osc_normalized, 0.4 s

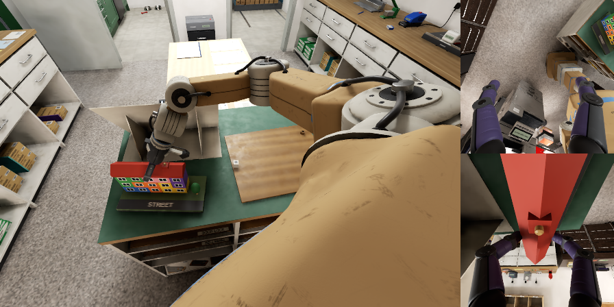R 495 -164 142, 38 32 -87, -64 77 0, 48, tips 0 -33 146, 0 32 146. L 382 426 629, 0 0 -100, 0 -100 0, 126, tips 0 75 146, 0 -74 147. Base. Head -50 51. Camera 65 -58 663, 40 -48 -78, -76 -65 0

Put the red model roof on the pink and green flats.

[0.002, 0.004, 0.017, 0.000, 0.000, 0.000, 0.16, 0.000, -0.128, 0.026, 0.000, 0.181, 0.048, 0.000, 0.000, 0.000, 0.000, 0.000, 0.000, -1.00, 0.000, 0.000, 0.000, 0.000, 0.000, 0.000, 0.000, 0.000, 0.000, 0.000, 0.000]
